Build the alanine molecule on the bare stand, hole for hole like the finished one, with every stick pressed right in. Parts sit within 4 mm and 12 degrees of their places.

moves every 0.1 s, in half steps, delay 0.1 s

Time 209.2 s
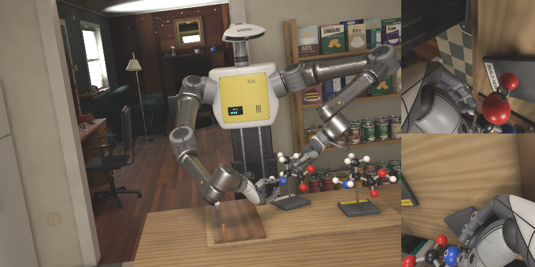C511 R552637648578491561514599496013t516536634i526565635m507565635r489543572e471595695 L576628671413531462513439422027t515471634i525428635m507428635r489457571e679539706

R416502502504522500500 L476490551490530494500m500497500e476474474
R401500507504530500500 L469492552488534493500e467468464
R394500513505534498500 L466492549486536492500e455462455
R395498518505534498500 L465490547488536491500e445456449
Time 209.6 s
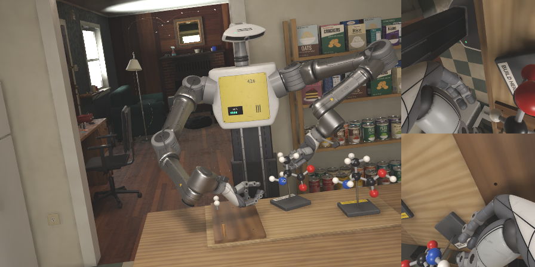C511 R534638648588490546514599496013t516536634i526565635m507565635r489543572e453598702 L571626682408532479493433426037t514476634i526423635m507423635r489457571e675533702

R396498516505532498500 L465490542488534491500e432450444
R396498516507532498500 L461488534486536491500e421446442
R395498516507534498500 L460484526486536492500e417448447
R395500516505534498500 L459480518486534492500e415448455
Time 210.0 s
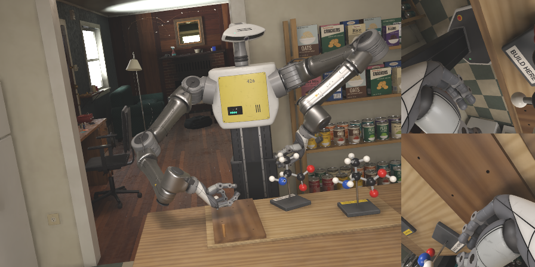C511 R513637650597487523514599497013t516536634i526565635m507565635r489543572e430600717 L563624690407537500471427438037t514476634i526423635m507423635r489457571e662523692

R398498515505534498500 L456476513486534491500e416452462
R403498514505532498500 L455472506486536491500e422460468
R411498515504530500500 L453470499486536492500
R427498513504526500500 L453470495486534492500
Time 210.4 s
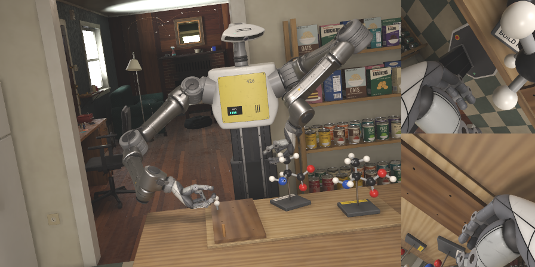C511 R491637651599486498514599497013t516536634i526565635m507565635r489543572e415599734 L554620693412543519453424455037t514476634i526423635m507423635r489457571e645512684

R445498509504518500500 L454472491484534492500
R467500507503510499500 L454476487483534494500
L454482487485534494500
R500498500500502500500 L456488487484534492500
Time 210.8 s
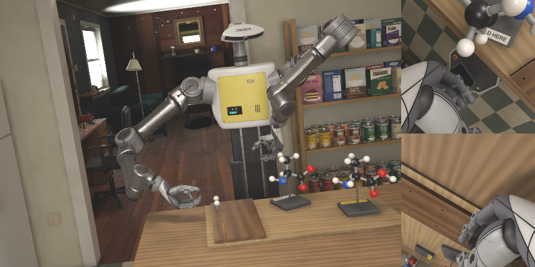C511 R481638652598486486514599498013t516536634i526565635m507565635r489543572e409598743 L544615691422551535440423478037t514476634i526423635m507423635r489457571e631506680

L457494488483532494500
L459498489481532493500
L459502489481532493500
L459504489481532493500
